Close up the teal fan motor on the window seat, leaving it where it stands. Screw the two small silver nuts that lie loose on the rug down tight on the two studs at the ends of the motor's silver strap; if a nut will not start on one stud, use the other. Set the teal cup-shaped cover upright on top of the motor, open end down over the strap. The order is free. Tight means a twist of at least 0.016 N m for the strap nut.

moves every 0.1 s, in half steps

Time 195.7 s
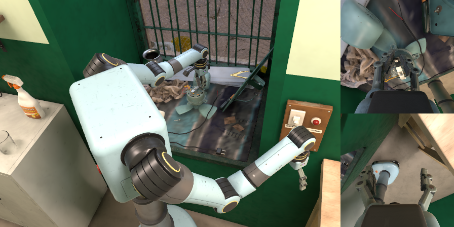C547 R587774412499600500545500411104e520743379 L510802577500600500547500412016e456727521

L497498503499474498493
hold
L499500498500508500500
L503500495501546502500
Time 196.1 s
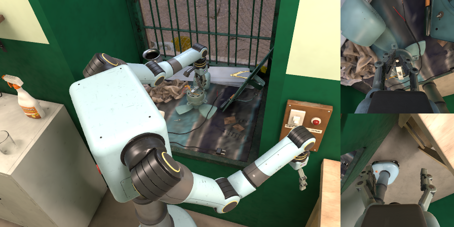C547 R587774412499600500545500411104e520743379 L510802578500600500552500415010e456727522

L504500492503584501500
L501500491502604499500
L499500490500602500500
L496500493500566500500
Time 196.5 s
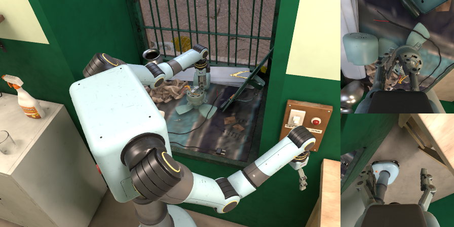C547 R587774412499600500545500411104e520743379 L510802576500600500486500401008e456729521

L497500497500518500508
L499500503498460501500
L500500506498416501500
L499498509500394500500
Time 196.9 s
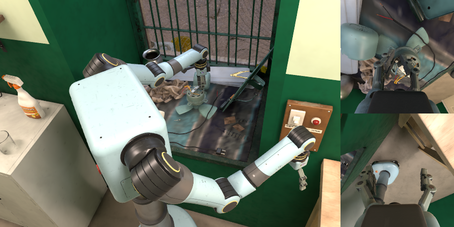C547 R587774412499600500545500411104e520743379 L510802577500600500520500402016e456728521

L496498508500398500500
L497498505499434498500
L499498503499474498493
L500500500500496500500
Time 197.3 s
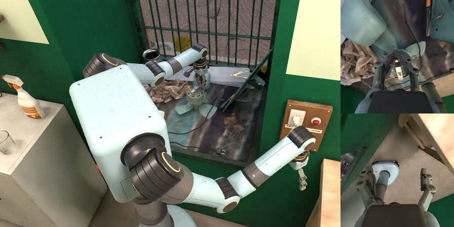C547 R587774412499600500545500411104e520743379 L510802578500600500557500418010e456727522

L499498498500508500500
L501498496500544500500
L502498493501584502500
L501498491503606501500
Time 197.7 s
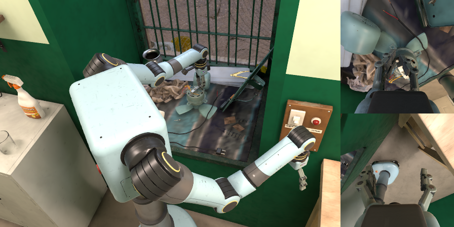C547 R587774412499600500545500411104e520743379 L510802577500600500520500402010e456728521

L499498490502602499500
L498498494500566500500
L499498498500518500506
L501498502500460500500
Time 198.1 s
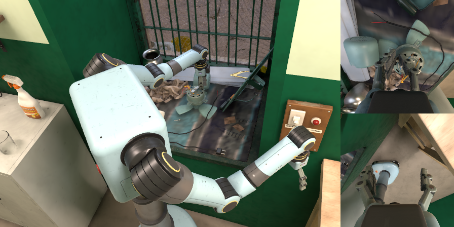C547 R587774412499600500545500411104e520743379 L510802576500600500486500401012e455729520

L500498506500416500500
L499500509498394501500
L496500508497398499500
L497498505499434498500
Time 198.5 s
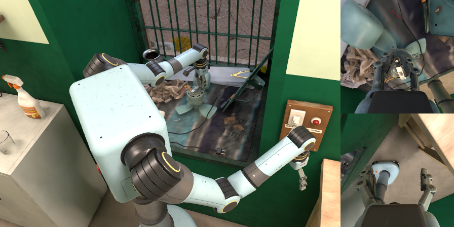C547 R587774412499600500545500411104e520743379 L510802578500600500552500415016e457727521

L496498501500474500493
hold
L502500499500508500500
L503500495502546499500
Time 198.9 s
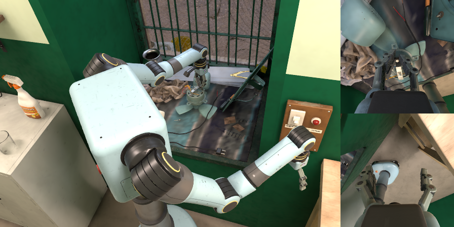C547 R587774412499600500545500411104e520743379 L510802578500600500552500415010e456727522

L502500493502584499500
L500500492501604502500
L499500490501602502500
L500500492500566500500
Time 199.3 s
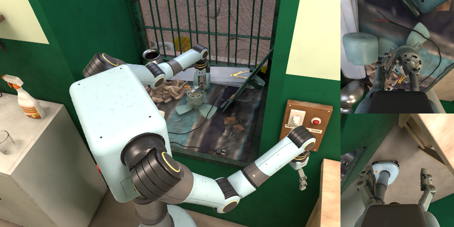C547 R587774412499600500545500411104e520743379 L510802576500600500486500401009e456729521

L499500496500518500506
L497500503500460500500
L498500507498416501500
L499498509499394498500
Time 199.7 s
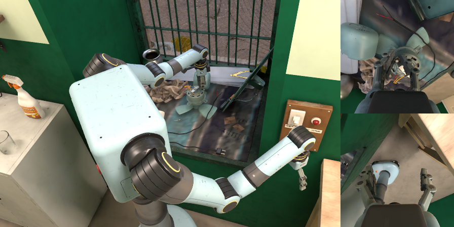C547 R587774412499600500545500411104e520743379 L510802577500600500521500402016e456728521

L498498507499398498500
L497498505500434500500
L499498503500474500500
L500498500
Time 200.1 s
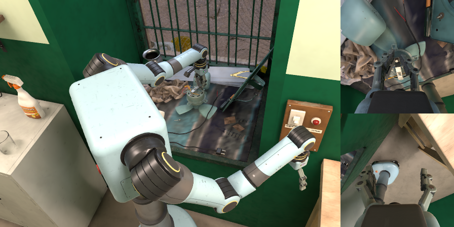C547 R587774412499600500545500411104e520743379 L510802578500600500557500418016e456727521

hold
hold
L497498499500496500500
L496498499500492500493
hold
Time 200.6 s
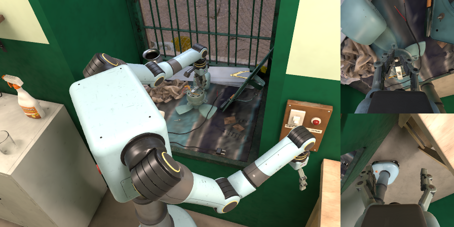C547 R587774412499600500545500411104e520743379 L509802578500600500559500419015e456728521

L498500501500506500500
L501500497500544500500
L502500493500584500500
L501500491500604500500
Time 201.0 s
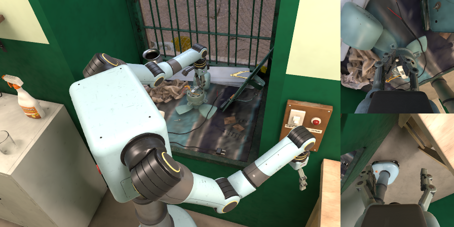C547 R587774412499600500545500411104e520743379 L510802577500600500533500406010e455728521

L500500492500600500500
L500500494500566500500
L499500498500518500506
L499500503500460500500
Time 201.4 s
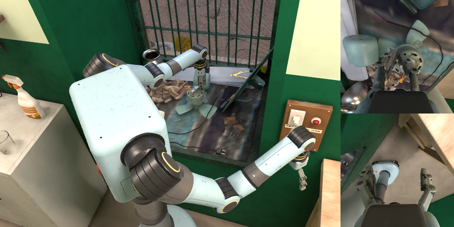C547 R587774412499600500545500411104e520743379 L510802576500600500487500401010e455729521

L498500507500416500500
L499498509500394500500
L498498507500398500500
L497498503500434500500
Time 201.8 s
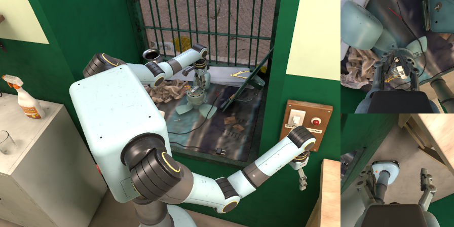C547 R587774412499600500545500411104e520743379 L509802578500600500550500414016e456728521

L499498503500474500493
hold
L500500500500508500500
L501500496500546500500
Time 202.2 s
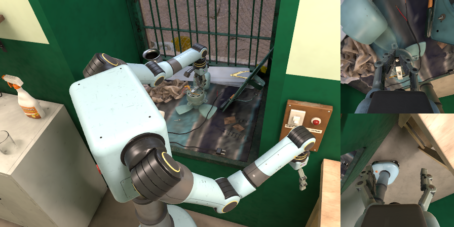C547 R587774412499600500545500411104e520743379 L509802578500600500559500419010e456728522

L501500491500584500500
L501500491500604500500
L499500490500602500500
L498500494500566500500
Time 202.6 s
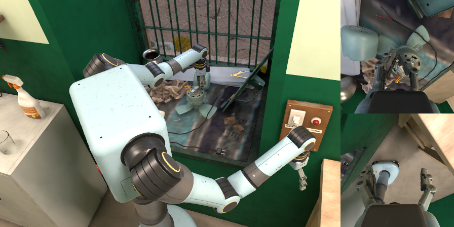C547 R587774412499600500545500411104e520743379 L510802577500600500497500400010e455729521

L499500496500518500506
L499500503500460500500
L500498506500416500500
L499496509500394500500
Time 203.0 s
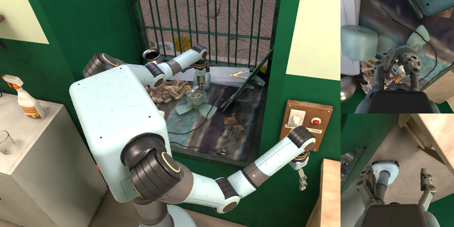C547 R587774412499600500545500411104e520743379 L510802577500600500515500401016e455728521

L496498508499398498500
L495500506499434498500
L498500501500474500493
hold
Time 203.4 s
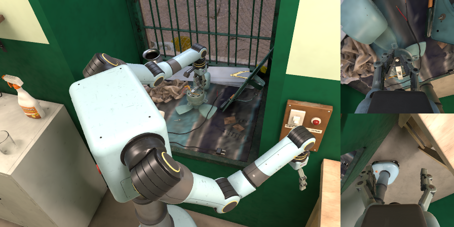C547 R586774412499600500545500411104e520743379 L509802578500600500560500420016e455728521

L502498499500508500500
L501498497500546500500
L502498493500584500500
L501498491500606500500
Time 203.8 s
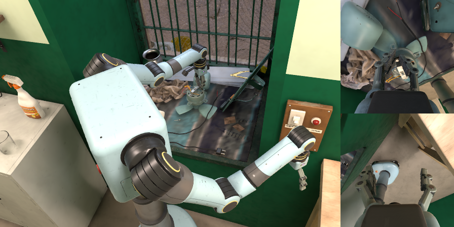C547 R587774412499600500545500411104e520743379 L510802577500600500533500406010e456728521

L499498490502602499500
L498498492502566499500
L499498496501518502506
L499498503498460501500
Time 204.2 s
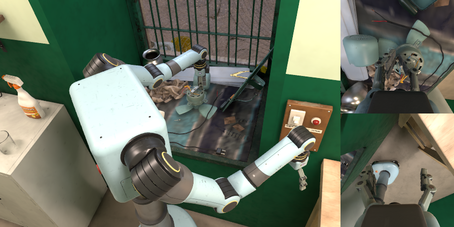C547 R587774412499600500545500411104e520743379 L510802576500600500487500401012e454729520

L500498506498416501500
L497498509500394500500
L498500507500398500500
L497500505500434500500
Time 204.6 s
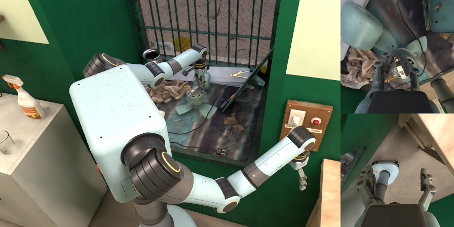C547 R587774412499600500545500411104e520743379 L509802578500600500550500414016e456728521

L499498503499474498493
hold
L499500498500508500500
L501500496500544500500
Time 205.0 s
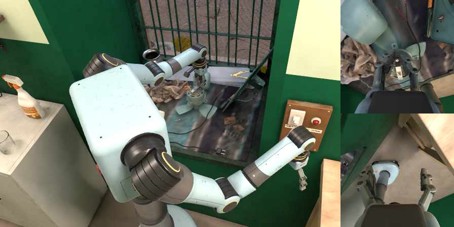C547 R587774412499600500545500411104e520743379 L509802578500600500559500419010e456728522

L503500491501584502500
L501500491501606502500
L499500490500602500500
L498500494500566500500
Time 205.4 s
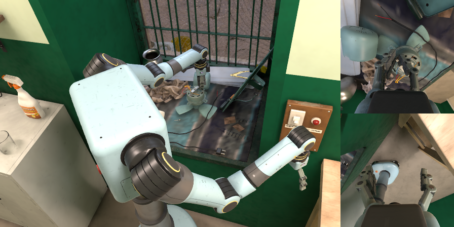C547 R587774412499600500545500411104e520743379 L510802576500600500496500400010e455729521

L497500499500518500506
L499500503500460500500
L497500505500416500500
L498496507499394498500
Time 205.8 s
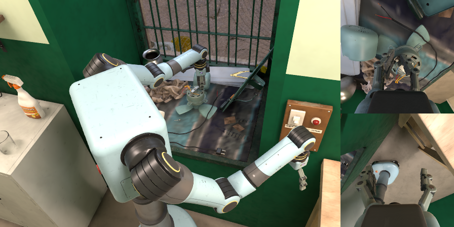C547 R587774412499600500545500411104e520743379 L510802577500600500515500401016e455729521

L496498508499398498500
L497498505500434500500
L501500502500474500493
hold
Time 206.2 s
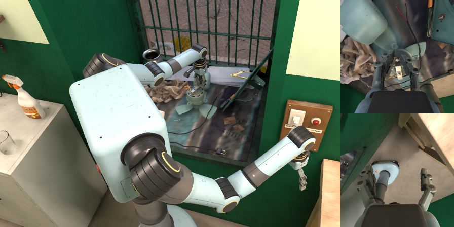C547 R587774412499600500545500411104e520743379 L509802578500600500560500420013e455728521

L499498498500508500500
L501498497500544500500
L502498493500584500500
L501498491500606500497
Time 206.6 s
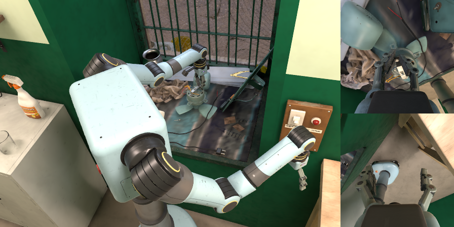C547 R587774412499600500545500411104e520743379 L509802577500600500534500406011e455728521

L501498491501602502500
L498500494500566500500
L499500498500518500506
L499498503500460500500
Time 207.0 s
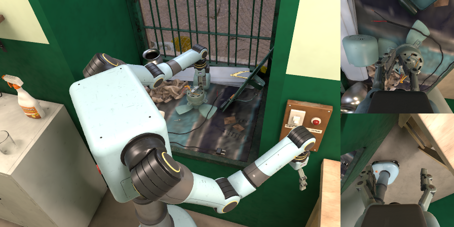C547 R587774412499600500545500411104e520743379 L510802576500600500487500401010e455729521

L500498506500416500500
L497498509500394500500
L496500508499398498500
L497500503499434498500
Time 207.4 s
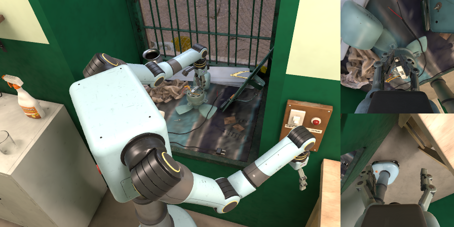C547 R587774412499600500545500411104e520743379 L509802578500600500550500414016e456728521

hold
L500498500500496500500
hold
hold
hold
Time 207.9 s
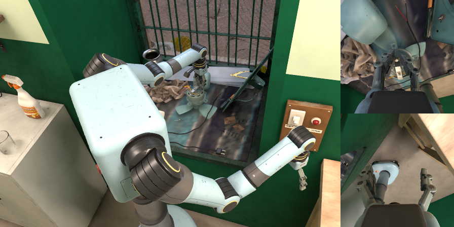C547 R587774412499600500545500411104e520743379 L509802578500600500560500420016e455728521

L498500501500496500500
L499500503500492500493
hold
L501498502500506500500
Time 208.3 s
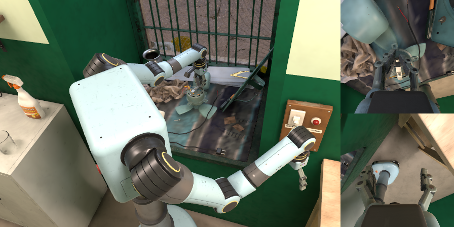C547 R587774412499600500545500411104e520743379 L509802578500600500562500422010e456727522

L501498497500544500500
L504498492500584500500
L503498491503604501500
L501498491503602501500
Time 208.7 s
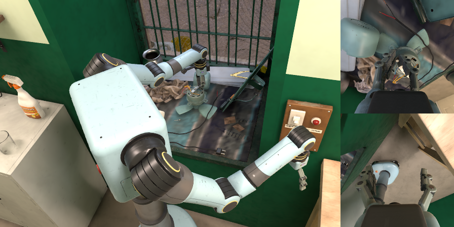C547 R587774412499600500545500411104e520743379 L510802577500600500509500400010e456728521

L500498494500566500500
L499498498500518500506
L499498504500460500500
L498500507500416500500
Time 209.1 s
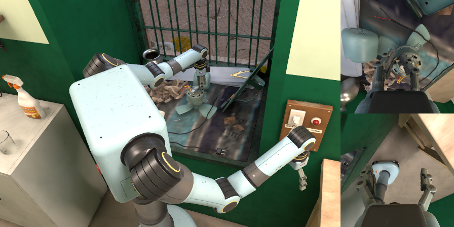C547 R587774412499600500545500411104e520743379 L510802577500600500509500400016e456728521

L496500508499394498500
L495500506499398498500
L497498505500434500500
L499498503498474501493
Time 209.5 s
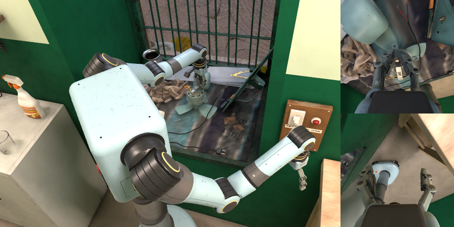C547 R587774412499600500545500411104e520743379 L509802578500600500563500422016e456728522

hold
L499500498500508500500
L501500496502546499500
L503500491502584499500
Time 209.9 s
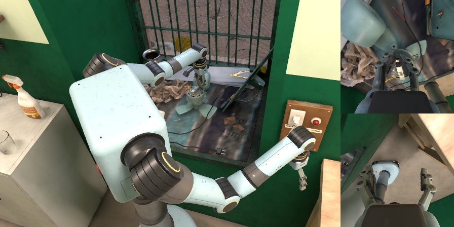C547 R587774412499600500545500411104e520743379 L509802578500600500545500411010e456728522

L503500491500604500500
L501500489501602502500
L498500494501566502500
L497500497500518500507
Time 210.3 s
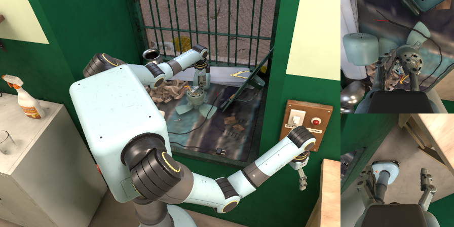C547 R587774412499600500545500411104e520743379 L510802577500600500490500401009e455729521

L498500501500460500500
L497500505498416501500
L499498509499394498500
L497498509499398498500
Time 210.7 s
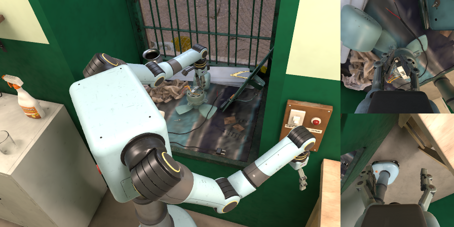C547 R587774412499600500545500411104e520743379 L509803578500600500546500411016e456728521

L497498505500434500500
L499496503500474500493
hold
L499500498500508500500
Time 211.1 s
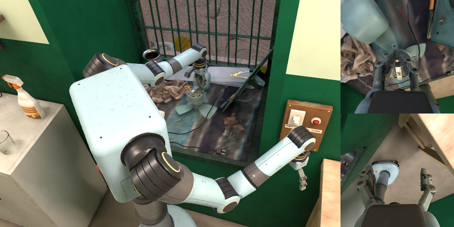C547 R587774412499600500545500411104e520743379 L509802578500600500563500422010e456727522

L503500495500544500500
L504500492500584500497
L501500491500606500500
L500500492500602500500
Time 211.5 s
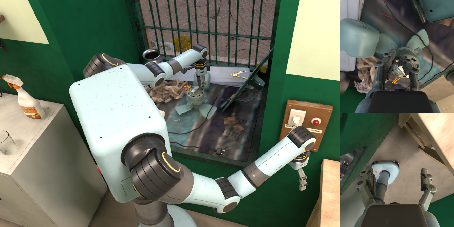C547 R587774412499600500545500411104e520743379 L510802577500600500509500400009e456728521

L500500494500566500500
L499500498500518500507
L499500503500460500500
L498500507500416500500
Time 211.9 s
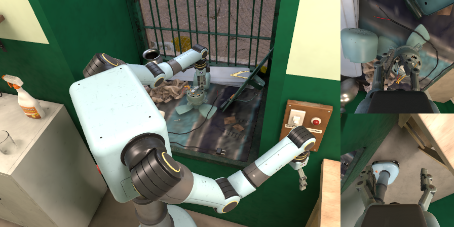C547 R587774412499600500545500411104e520743379 L510802577500600500509500400016e456728521

L499498509500394500500
L496498508500398500500
L497498505500434500500
L498500501500474500492
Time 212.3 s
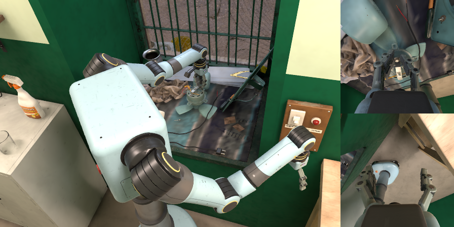C547 R587774412499600500545500411104e520743379 L509802578500600500563500422016e456727522

L500498500
L499498498500508500500
L501498496500544500500
L504498492500584500500
